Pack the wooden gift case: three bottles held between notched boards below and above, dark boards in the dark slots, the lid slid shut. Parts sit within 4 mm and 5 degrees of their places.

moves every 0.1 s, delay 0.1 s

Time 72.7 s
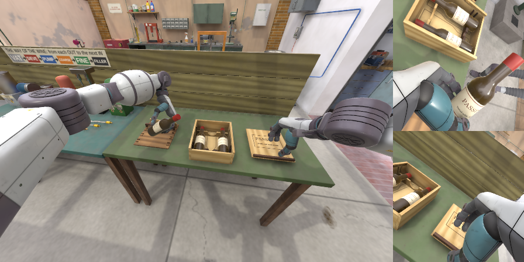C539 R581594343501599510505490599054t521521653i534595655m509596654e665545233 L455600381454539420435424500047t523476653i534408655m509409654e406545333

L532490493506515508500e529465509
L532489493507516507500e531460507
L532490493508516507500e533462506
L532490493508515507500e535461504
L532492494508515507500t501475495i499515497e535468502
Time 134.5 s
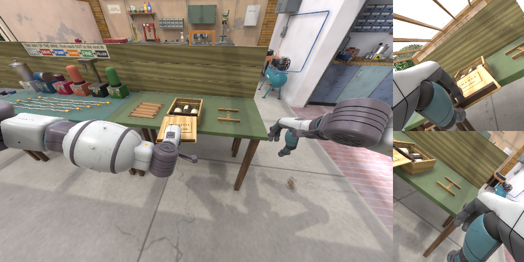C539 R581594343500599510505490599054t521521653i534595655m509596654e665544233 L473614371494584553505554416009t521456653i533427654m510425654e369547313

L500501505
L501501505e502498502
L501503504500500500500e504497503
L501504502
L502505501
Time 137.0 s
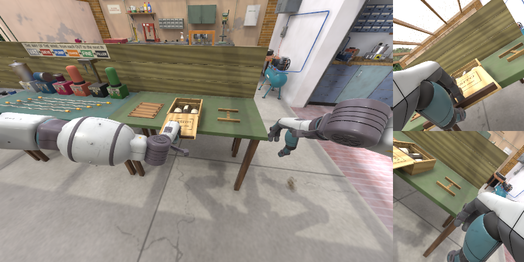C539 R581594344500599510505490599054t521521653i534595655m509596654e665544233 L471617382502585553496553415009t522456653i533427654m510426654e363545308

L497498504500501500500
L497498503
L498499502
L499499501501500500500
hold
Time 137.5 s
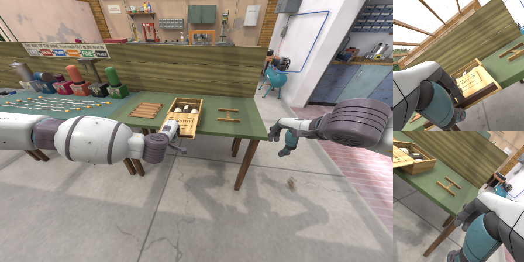C539 R581594344500599510505490599054t521521653i534595655m509596654e665544233 L470617383503585553494553415009t521456653i533427654m510426654e362544307

hold
L499499503500500500500
L499498507500501500500
L500497515499501500500
L501497522499501500500e505493505
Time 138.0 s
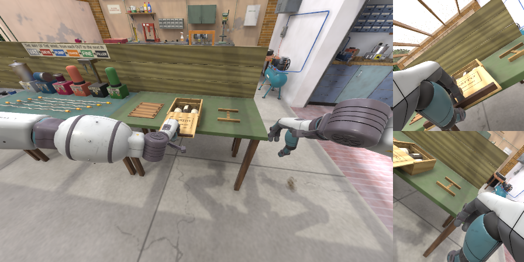C539 R581594344500599510505490599054t521521653i534595655m509596654e665544233 L470616387503585552493552415009t521456653i533427654m510425654e362544307

L503497531499501500500e510492509
L505498538e513494512
L506498542e516496514
L506499544e519500515
L506498545e518500514
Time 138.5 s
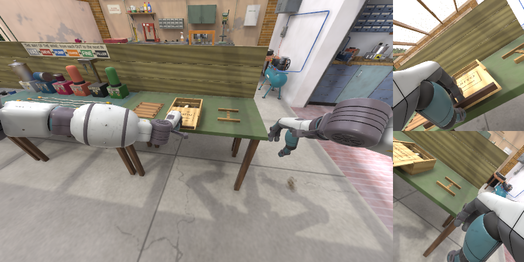C539 R581594343501599510505490599054t521521653i534595655m509596654e665544233 L472615406503586551492551414009t521456653i533427654m510425654e369541314

L506500544e520500515
L505500542e521501515
L505499540e519501513
L505499534t503479492i499509497m498510496e517501511
L504500527
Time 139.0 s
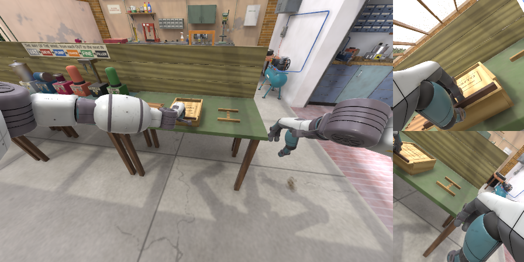C539 R581594344501599510505490599054t521521653i534595655m509596654e665544233 L475615428503586550492550414009t521456653i533427654m510425654e380540321

L502500518
L501500511
L501499506
L500499504
hold
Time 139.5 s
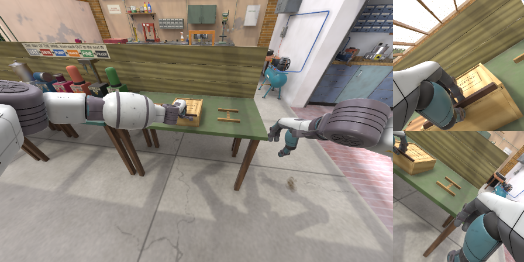C539 R581594344500599510505490599054t521521653i534595655m509596654e665544233 L476615434503586550492551414009t521455652i533427654m509425654e383542323

L500500502
hold
hold
hold
L500500500
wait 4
L500500500
hold
hold
L500500501500500500500t502486495i499507497m500507497
Lt501496499i500502499m500502499
L500499501t500501500i500499500m500499500
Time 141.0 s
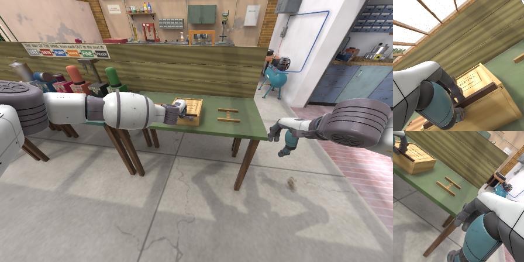C539 R581594344500599510505490599054t521521653i534595655m509596654e665544233 L476616434503586550492550414009t521456652i534427654m509425654e383542323

L500500501
Li500499500m500499500
Lt500501500i500499500
Lt500503500i500497500m500497500
Lt500508500i500493500m500494500
Lt500510500
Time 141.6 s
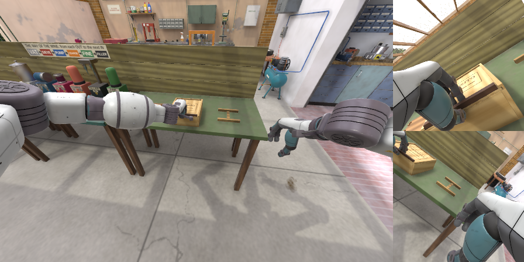C539 R581594344500599510505490599054t521521653i534595655m509596654e665544233 L476615434503586551492551414016t521459653i534423654m509422655e383542323

Lt500507501m500497500
L500499500t500502501
L500498500
L500495500
L500490500
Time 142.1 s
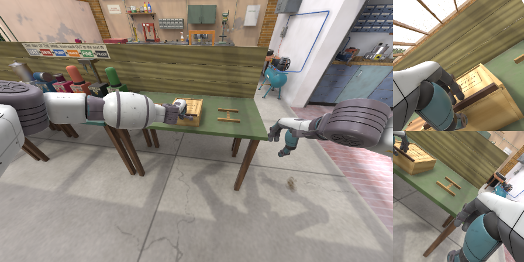C539 R581594344500599510505490599054t521521653i534595655m509596654e665544233 L476615434503586551492551414029t521467654i534418654m509418655e383541323

L498484499
L493478495e492486495
L487475490e483483489
L478473482e474484482
L469475477e466485475
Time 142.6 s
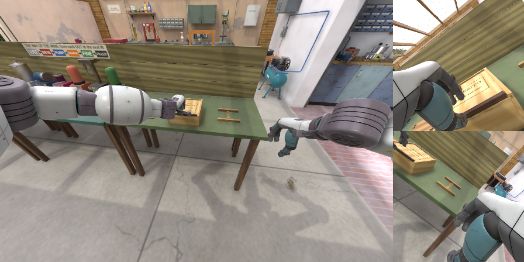C539 R581594343500599510505490599054t521521653i534595655m509596654e665544233 L472604431503586551492551414028t521467654i534418654m509417655e376535318

L466474475
L468480476
L477484482
L486490489
L494496496
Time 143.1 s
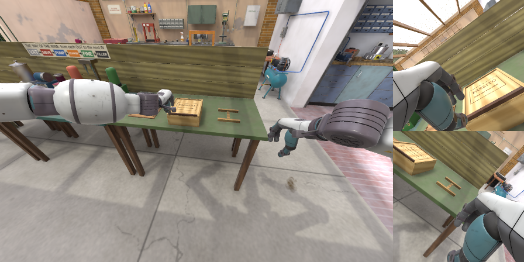C539 R581595344500599510505490599054t521521653i534595655m509596654e665544233 L458594420503586551492551415028t521467654i534418654m509417655e361531306

hold
hold
hold
hold
hold
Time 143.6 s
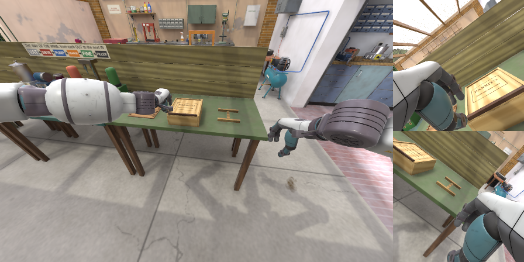C539 R581595344500599510505490599054t521521653i534595655m509596654e665544233 L457593420503586551492551414028t521467654i534418654m509417655e360531306

hold
hold
hold
hold
hold
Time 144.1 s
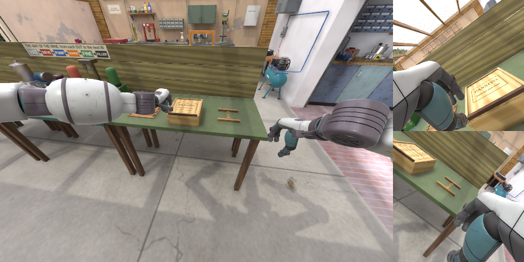C539 R581595344500599510505490599054t521521653i534595655m509596654e665544233 L457593420503586551492551414028t521467654i534418654m509417655e361531306

done
